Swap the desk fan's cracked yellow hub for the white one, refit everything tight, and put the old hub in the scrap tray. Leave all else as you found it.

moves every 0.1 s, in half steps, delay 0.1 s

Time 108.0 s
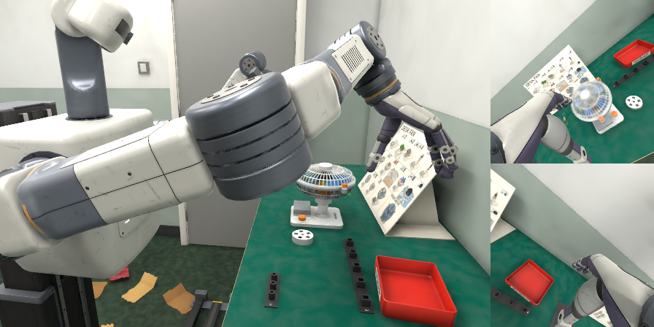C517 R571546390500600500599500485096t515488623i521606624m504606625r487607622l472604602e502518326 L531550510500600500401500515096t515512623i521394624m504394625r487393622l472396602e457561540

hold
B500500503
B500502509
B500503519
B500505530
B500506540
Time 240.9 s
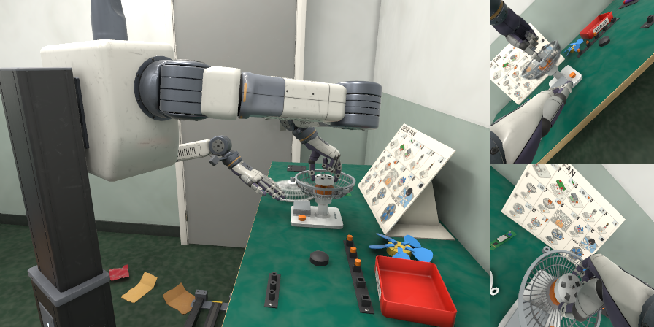C517 R562588497500600499599500485036t515511624i515580625m506545563r490543555l478542551e557524422 L505615513508600497406509532029t556396574i526359600m504347602r482355597l460378585e398580531

R500508500
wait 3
Rt500509499i501491499
R500498500t499500500i500499500
Rt500498500i500502500
R500494500t500496500i500504500
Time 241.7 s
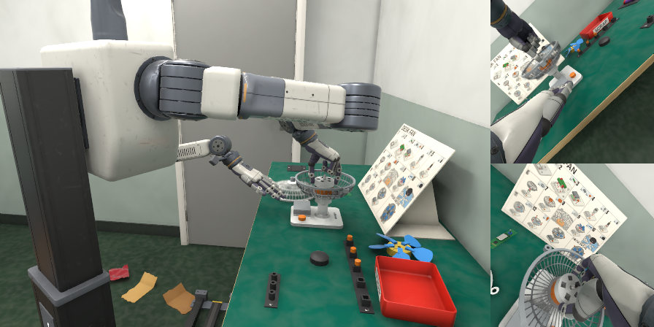C517 R562590497500600499599500485038t515510624i515581625m506545563r490543555l478542551e557524422 L505615513508600497406509532029t556396574i526359600m504347602r482355597l460378585e399580531

R500478500t500495500i500506500m500499503r500499502l500499501
R500458500t500496500i500505500m500499506r500496503l500500503
R500452500t500499500m500500507r500499505l500499504
R500460500m500500506r500499504l501497504
R500478500m500500506r500500507l501498505
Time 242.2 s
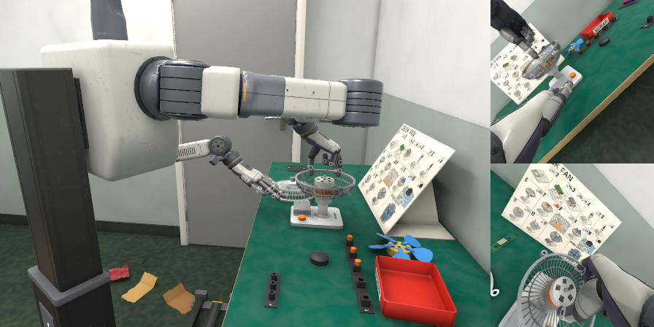C517 R562583497500600500599500485045t515505624i515587625m506544569r490541560l478541554e557522422 L505615513508600497406509532029t556396574i526359600m504347602r482355597l460378585e399580531

Rt500501500r500499505
R500498500r500500504
Rl500500502
hold
Ri500501500
Rt500496501i500505501
Rt500489500i500512500
Rt500485499i501515498
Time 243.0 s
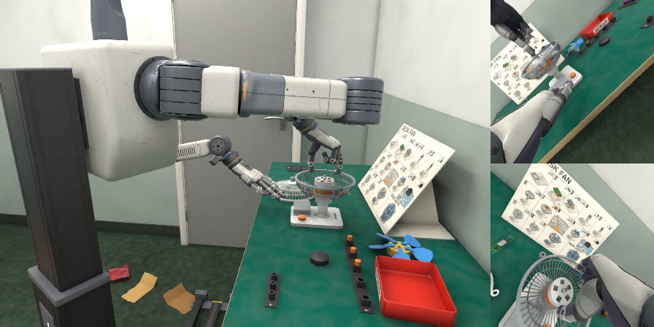C517 R562581497500600499599500485046t515505625i515589626m506544574r490540566l478539560e557521421 L505615513508600497406509532029t556396574i526359600m504347602r482355597l460378585e399580531

Rt500486498i501512498
hold
hold
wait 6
R508478490500498500500t500512501i499484500
R519462477500494500500i499482498e507472469
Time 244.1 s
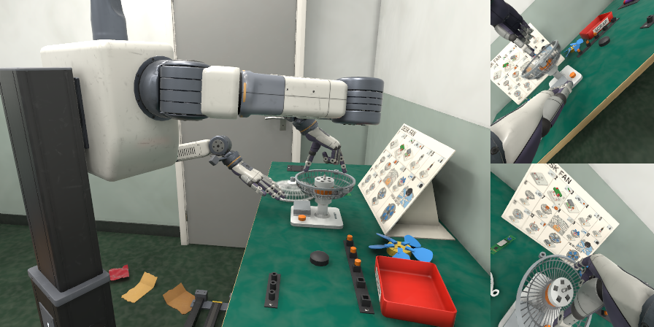C517 R562581497500600499599500485071t515488623i516605624m506544574r490540566l478539560e558521421 L505615513508600497406509532029t556396574i526359600m504347602r482355597l460378585e398580531

R544464450501488498500t500513500i500485495 Le499498502
R564490423500480500500t500510496i501486484
R581510406500476500500t500512489i501488486
R583528400502474501500t500512484i501490490
R582536402502476501500t501510486i501491497
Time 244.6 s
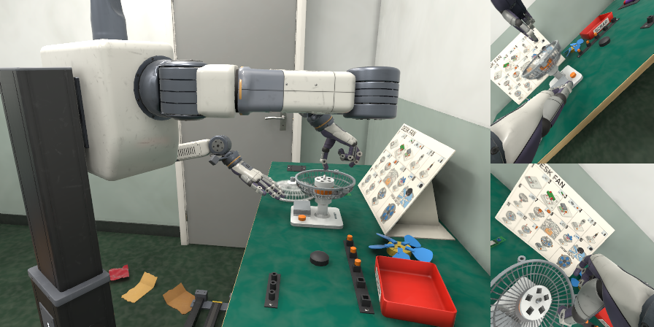C517 R572576485500600499600500496038t515508620i516578611m506544574r490540566l478539560e559516404 L505615513508600497406509532029t556396574i526359600m504347602r482355597l460378585e398580532

R579544407500476500500t501512492i501489499
R575556412500478500500t501510497i501495500
R571568417501478498500t501512499i500495500
R566582424503480499500t500499499i500499499l501500499
R556592433500482500500t500498500i500497500l501500500
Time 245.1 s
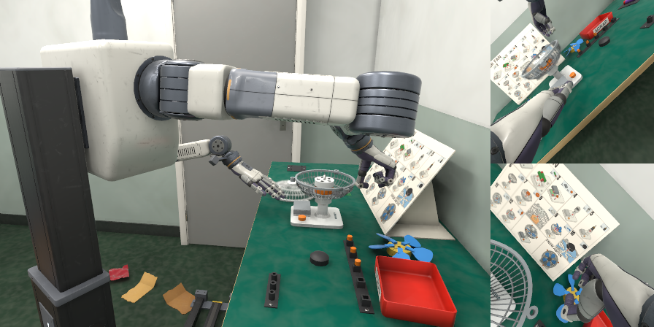C517 R590588464500600500599500515015t517525606i517567608m506544574r490540566l478539560e554519379 L505615513508600497406509532029t556396574i526359600m504347602r482355597l460378585e398580532

R544598450500488500500t500499500
R529596468500492500500e501516504
R517582483t501504500e505514517
R506558494501498498500t501505500
R501532498t500503499i500497498l500500499
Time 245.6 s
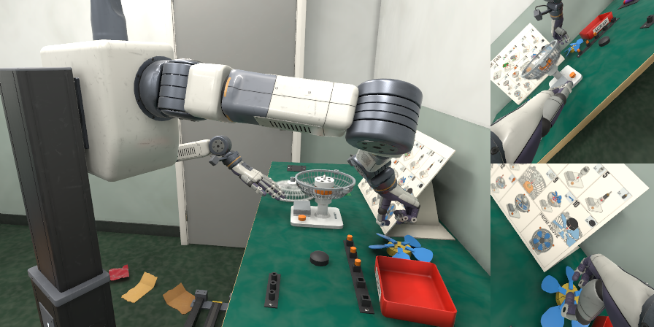C517 R600610453500600500597500525012t517526606i518564608m506544574r490540566l479539560e553523377 L505615513508600497406509532029t556396574i526359600m504347602r482355597l460378585e398580532

R499514497t500502500i500500499l499500500
Rt500502499i501497499r500500499l500500499
Rt500500501i500501501r500499500l500500501
Rl501500500
Rr500500501
hold
